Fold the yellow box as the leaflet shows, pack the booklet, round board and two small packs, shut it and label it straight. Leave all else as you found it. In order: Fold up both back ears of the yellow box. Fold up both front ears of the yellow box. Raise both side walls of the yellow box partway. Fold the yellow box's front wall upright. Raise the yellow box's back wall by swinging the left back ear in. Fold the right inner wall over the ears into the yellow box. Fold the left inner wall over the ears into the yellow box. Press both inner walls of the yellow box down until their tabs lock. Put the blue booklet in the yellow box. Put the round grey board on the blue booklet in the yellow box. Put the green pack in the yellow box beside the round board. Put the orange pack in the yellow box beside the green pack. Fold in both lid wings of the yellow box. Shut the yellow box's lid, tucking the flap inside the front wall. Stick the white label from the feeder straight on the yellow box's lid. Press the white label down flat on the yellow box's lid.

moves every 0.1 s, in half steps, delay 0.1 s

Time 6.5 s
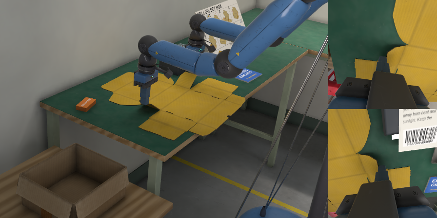C528 R546712738500600501553499585000e617650701 L495712655500600499552501585000e562650613

R521528534488500507500 L481528467512500493500
R519554533484500508500 L481554469516500492500
R508564516483500510500 L490566483516500492500
R502544500488500509500 L499544498512500493500
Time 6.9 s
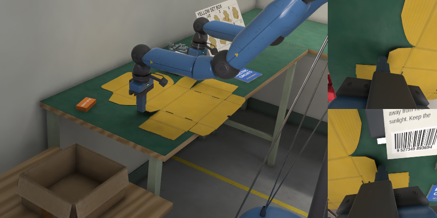C528 R549721743495600492553510585000e618650705 L492721650506600508552490585000e560649610

R496514493492500506500 L504512509509500496500
R491488486490500506500 L511488515512500494500
R488476481486500509500 L512476517514502491500
R488468483481500512500 L510470517519500490500
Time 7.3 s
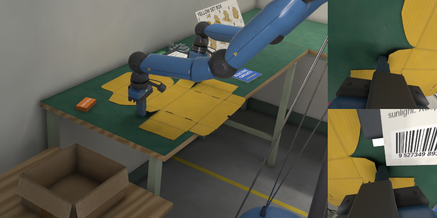C528 R548723741489598483552520583000e618649707 L493722652511598517552480583000e557648609

R488468481478500513500 L510470519522500487500
R487472476478500513500 L513472522522500487500
R484476472481500512500 L516476526519500488500
R481478467486500507500 L521478534514500491500
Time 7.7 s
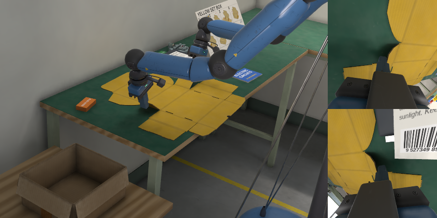C528 R545716736480593468549537579000e620649708 L496716657519593532549463579000e557648607

R477480460491500504500 L525478541508500494500
R471486450 L533486551
R466494443502500500500 L534494557498502501500
R466512443512500494500 L534512555490502508500
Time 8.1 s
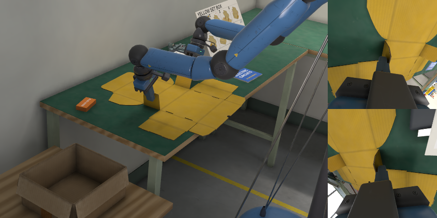C528 R539712727478590464548543577000e619650706 L502712666523591536547457577000e559649609

R469530450519500488500 L529530550481500512500
R476546462527500482500 L524548538472498516500
R484554474531500481500 L516554526469500519500
R491536486521500489500 L509534514481500512500
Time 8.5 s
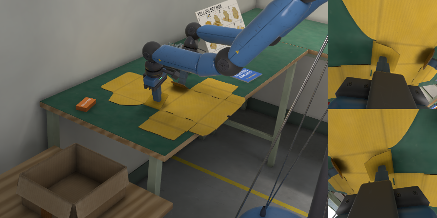C528 R533720717488597480551524582000e613648699 L508720676513597520551476583000e563649616

L501510504495500505500
hold
hold
R507460506 L498460489500500498500
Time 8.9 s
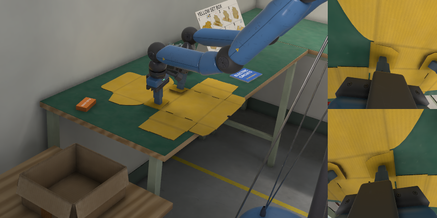C528 R532723716491599486552517584000e610647697 L509723677508599514552484584000e564648619

R519422508500500500500 L500424475
R552430506507500497500 L518432449495500503500
R589460498512500493500 L543458422488500507500
R614482494515500489500 L560480403484500508500
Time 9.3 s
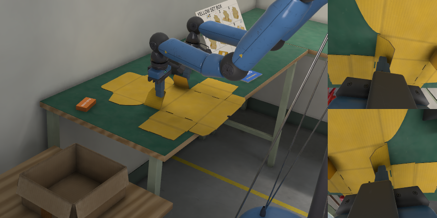C528 R540711717493599489552513584000e617652695 L511711669507599511552487584000e568652615

R627496493517500490500 L568496393481498510500
R629508493512500491500 L569508389486498507500
R630514496508498494500 L568514386491500502500
R630518496 L566518386496500501500
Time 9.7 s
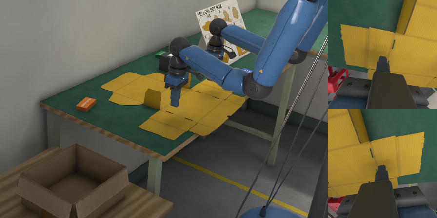C528 R567710715499600500553501585000e638661687 L525710646500600501552499585000e586661600

R627522495 L564522392
R603534497 L552534411
R574546501 L536546434
R536550502 L516550465
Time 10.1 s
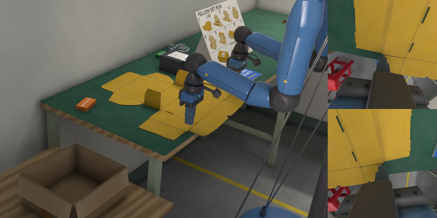C528 R592717714499600500552500585000e661664678 L537717624500600500552500585000e605664586

R510548502 L502548490
R497532497 L501532504
R494510492 L504510509
R493502488 L506502512
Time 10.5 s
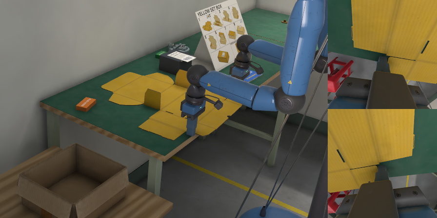C528 R595725714500600500552500585000e665664676 L539725622500600499552501585000e609664584

R493500488 L506500512
R496490493 L504490509
R496476493 L504476509
R494468490 L506468512
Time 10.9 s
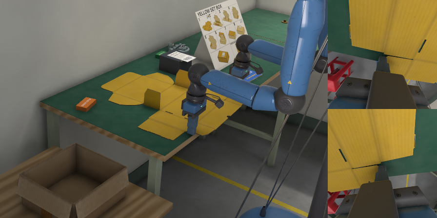C528 R594723713501600501552499585000e665664676 L539723623499600498552502586000e609664584

R493466488 L507466512
R491466486 L509466514
R490468483 L510468517
R489470479 L511470521
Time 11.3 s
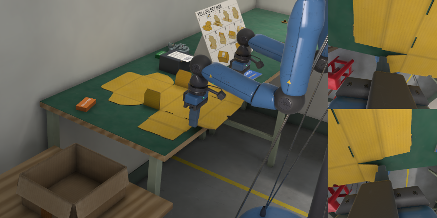C528 R593716711500600501552499585000e665664676 L540716625499600499552502585000e608664584

R490476483 L510476517
R504500507493500504500 L496500493507500496500
R519526533488500507500 L481526467512500493500
R519552531484500508500 L481552469517500490500
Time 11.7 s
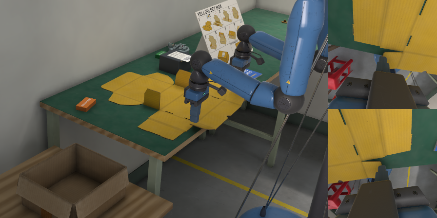C528 R593714711498600498552503585000e664664676 L540714625501600502552498585000e608664584

R510566517483500510500 L492566484517500490500
R500546500488500507500 L500546500512500494500
R494514490493500504500 L506514510507500497500
R491488486492500506500 L509490514510500494500
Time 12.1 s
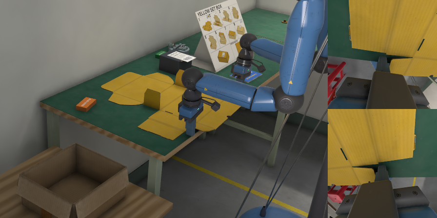C528 R595724714492599487552515584000e664664675 L538724622508599512551486585000e608664585

R490476481486500509500 L510476517516500492500
R490468483481500512500 L510468519521500489500
R488468481478500513500 L512468519522500487500
R487472478478500513500 L513472522522500487500
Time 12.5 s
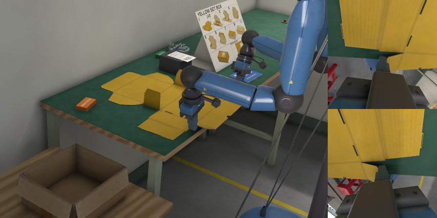C528 R593719711485596476550528582000e664664675 L541719625515596525550471582000e608664585

R484476474479500511500 L516476526519500488500
R480480464486500507500 L518478535514500491500
R475480457491500504500 L523480542507500496500
R471484450 L529486550
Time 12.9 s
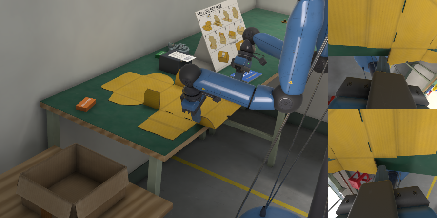C528 R589714704478591464548542577000e664664676 L544714632522591536547458577000e607664585

R466494445502500500500 L534494555500500502500
R468512443512500494500 L534510555490500506500
R471530448519500488500 L531530550481500510500
R476548462526500484500 L524548538472500516500
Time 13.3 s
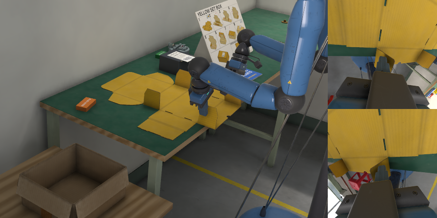C528 R582714692481593469549536579000e665664676 L552714644519593531549464579000e608664584

R484554474531500483500 L514554526469500519500
R491534486521500489500 L507536514481500512500
hold
hold
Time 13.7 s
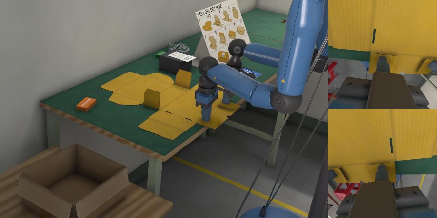C528 R578723687491599487551516584000e662664678 L555723649509599514552484584000e606664584

R500462508 L493462496
R499426522 L479426493500500500500
R477432544507502496500 L451432501493500504500
R456458564514502491500 L424458509486500509500
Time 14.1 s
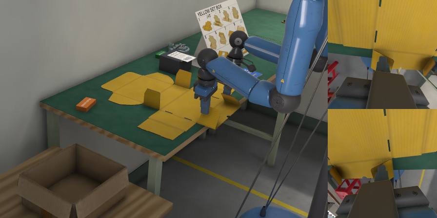C528 R578713691491599487552516584000e661664678 L551713648508599513552485584000e606664585

R449480585517500488500 L402480506481502510500
R459496597517500488500 L393496491481502510500
R493502607512500494500 L403504457488500506500
R531504612504500499500 L416504421495500503500
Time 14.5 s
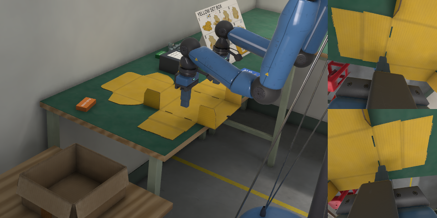C528 R569710710500600499553501585000e645663683 L530710647501600500553499585000e592663596

R550504610 L426504405
R552504611502500500500 L429504401
R550508610 L426508403
R543516605 L428516411
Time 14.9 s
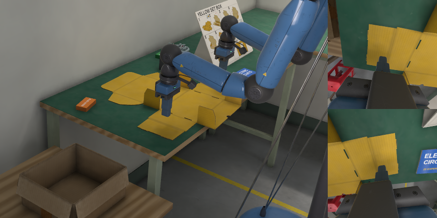C528 R579711735500600500553500585000e644662689 L513711627500600500553500585000e586662595

R531538571 L450538441
R517556535 L476556470
R508558510 L494558488
R502548500 L502546499
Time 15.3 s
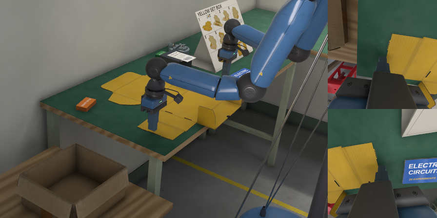C528 R585720748500600500553500585000e644661694 L503720616501600499553500585000e580661594

R497526493 L505526505
R494508490 L506508508
R494502490 L506502510
R494500490 L506500510
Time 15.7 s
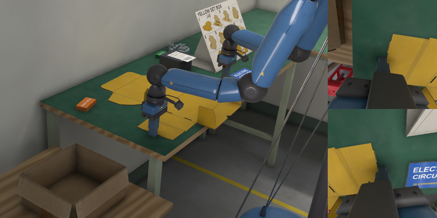C528 R584725747500600501553500585000e644661694 L504725617500600499553501585000e580661594

R496488493 L504488509
R496472493 L504474507
R494460488 L506460510
R493452486 L509452512
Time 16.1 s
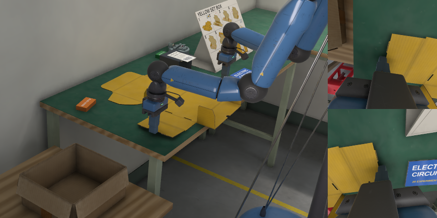C528 R584721746501600501553499585000e644662693 L504721618499600498553502585000e581661594

R492450482 L512450517
R489454479 L514454520
R485460476 L515460522
R484464474 L516464526
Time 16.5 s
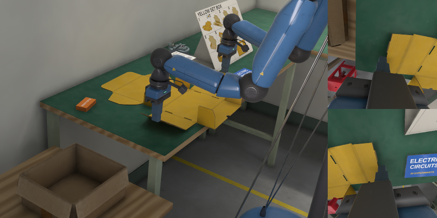C528 R582710743500600501553499585000e643662692 L506710621500600498553502585000e581661595

R482470471 L519472531
R484480474 L516482526
R501508502 L499510496
R520536536 L480536464
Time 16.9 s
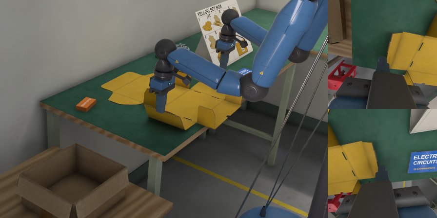C528 R579705738500600501553499585000e642662692 L509705625500600499553501585000e582661596

R528554548 L472552452
R527554543 L473554457
R518532527 L484534472
hold
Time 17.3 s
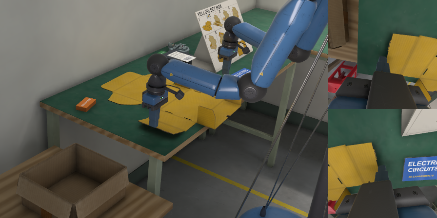C528 R585716748500600500553500585000e644662693 L504716616501600499553500585000e580661594

R502500500
hold
R500500500
hold
R498516500 L500516502
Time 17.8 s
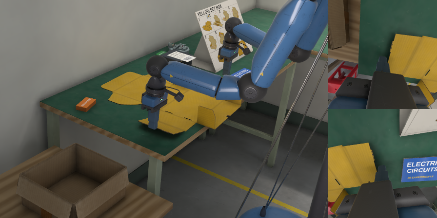C528 R585717748500600500553500585000e644662694 L504716616500600499553500585000e580661594

R496544499 L500546502
R493548494 L503548507
R491524486 L507524514
R490484483493500504500 L508484516507500496500
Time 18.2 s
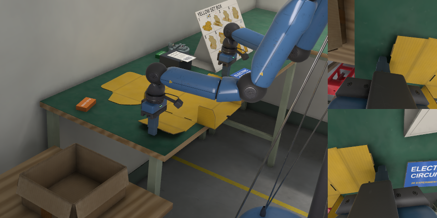C528 R584724747500600500553500585000e643661694 L504724616500600499553500585000e580661594

R493444486480500514500 L509444512521500489500
R492422484471500518500 L511422515531500483500
R487420476469500517500 L515420522531500481500
R481426469469500517500 L519426531529500482500
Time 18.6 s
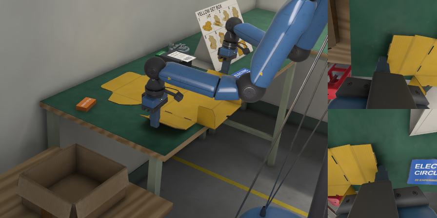C528 R582714744492599487552515584000e644661695 L506714620508599513552485584000e578660593

R476432462472500516500 L523432540528498486500
R472436452476500517500 L528438548529498490500
R470444446479502520500 L533444553528496494500
R467454439481502518500 L538452558526496494500
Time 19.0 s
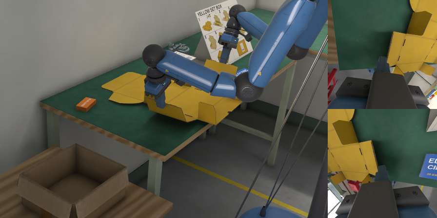C528 R577699736479592467549539578000e643661697 L511699629518592534549462578000e577660592

R462462436481500512500 L541462563523498491500
R458470433479498510500 L540472567520500486500
R457478430475498511500 L539480571519504480500
R457488430475498511500 L541488571519506480500
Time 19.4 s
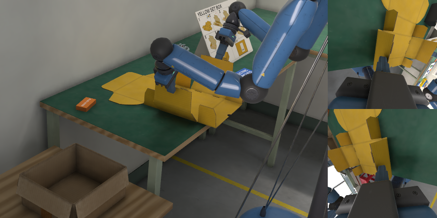C528 R568690721469584455544555571000e643661695 L520690642523584550544445571000e580661593

R457498430479498510500 L543496572516506483500
R457506428486500509500 L545506570513504489500
R459514429491500504500 L543514570508502494500
R470514446496500501500 L533514553503500497500
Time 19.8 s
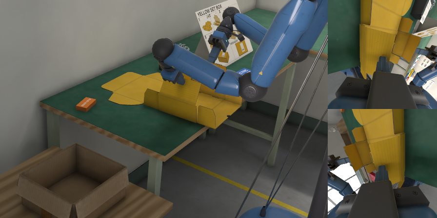C528 R558689706464574442539568562000e642661692 L529689658536574558539432562000e581661595

R485506476 L513506526
R499490496512502501500 L503490503496498509500
R506468499531502499500 L504468493485498527500
R513454497544504498500 L509454490477496538500
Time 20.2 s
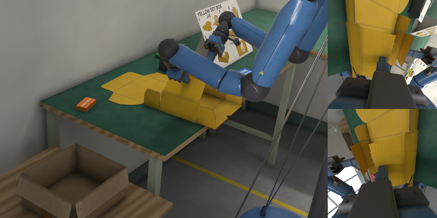C528 R554690699464574444539567563000e642662690 L533690665534574557540433563000e584661596

R515450495548504499500 L511450490476496542500
R511462498537502498500 L508462492482498533500
R504482501 L503482497491498514500
R498498501502500499500
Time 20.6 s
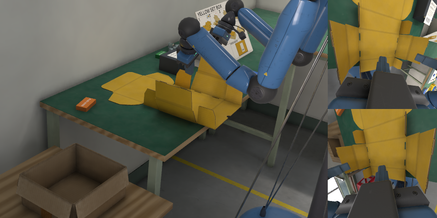C528 R557681698464588469541545579000e644663686 L535681663512588546553455572000e589663596

R498502501
R500500500500500500500
hold
R508510483508484500500 L491512504497518505540
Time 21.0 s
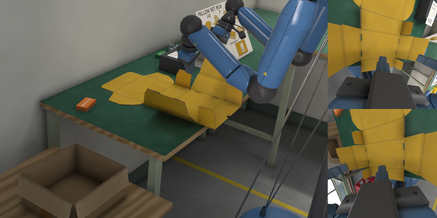C528 R557680698465589473542541581000e644663686 L535680663509590544554459574000e589663597

R519530455521454499500 L472538516491552514540
R527546437529436499500 L457556527485572519540
R528550433531430499500 L450562527485578521540
R528548433531428499500 L451560525485578521540
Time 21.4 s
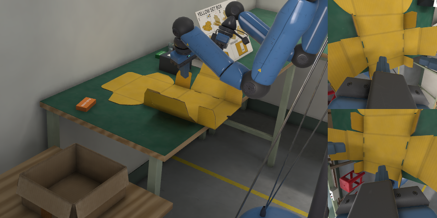C528 R561686690473593476516529594000e647663683 L530687666514593534578469554003e582660602

R529546431531430499500 L455558526484578523540
R531546429531430497500 L455558526486578523540
R530546431529430499500 L455562526486578523540
R532552435523436497500 L453570526487574522531
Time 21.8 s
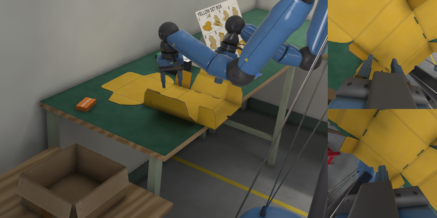C528 R567697674485598488463505593000e651664679 L519701673513598515599487500061e572654613

R530560441518448494500 L450578527487564520500
R530566443512454491500 L455580526490552516500
R533576440507456487500 L471568518493534511500
R532580442506460485500 L486550509498516508500
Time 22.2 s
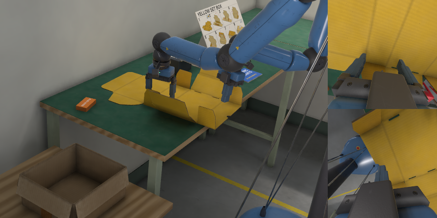C528 R573710661492600498427496568000e655664677 L509718679503600501588497453092e564646624

R519564463502476490500 L495530503
R504542491 L500516500
R493520504498500500500 L502518499
R485506511 L502520499
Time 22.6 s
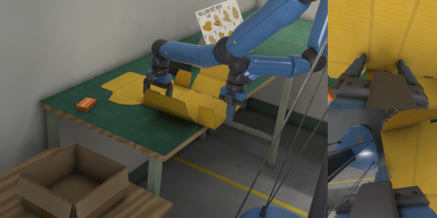C528 R578724652500600500415500553000e654664676 L507724680500600500585500447091e562643627

R483500510
R481496510
R481484512
R479468511
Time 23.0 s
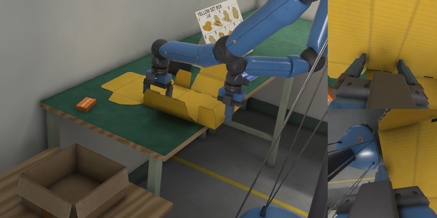C528 R577725653501600499415502553000e652664676 L507724680500600500585500447091e561642627

R477462509
R475460511
R470462514 L503520497500500500500
R463464518
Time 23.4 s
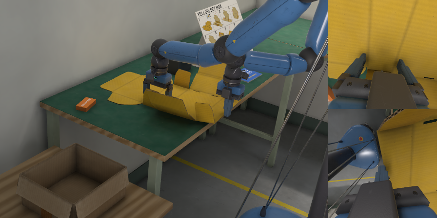C528 R575718655502600499415502552000e651664676 L507724680500600500585500447091e561642628

R458468521
R463478518
R489494504
R511508488
